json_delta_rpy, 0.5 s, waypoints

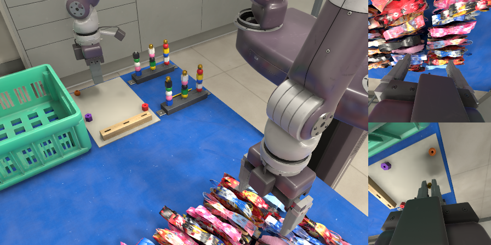R 457 -435 64, 1 0 -100, -17 -99 0, 13. L 372 179 107, 0 0 -100, 0 -100 0, 94. Base. Camera 650 329 566, -41 -61 -68, -83 56 0

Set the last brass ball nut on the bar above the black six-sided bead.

{"right": {"position": {"x": -88.7, "y": -1.9, "z": 58.7}, "rotation": {"roll": 0.3, "pitch": 0.6, "yaw": 19.8}, "grip": 0.00}, "left": {"position": {"x": 0.1, "y": 0.0, "z": 0.0}, "rotation": {"roll": 0.0, "pitch": -0.1, "yaw": 0.0}}}
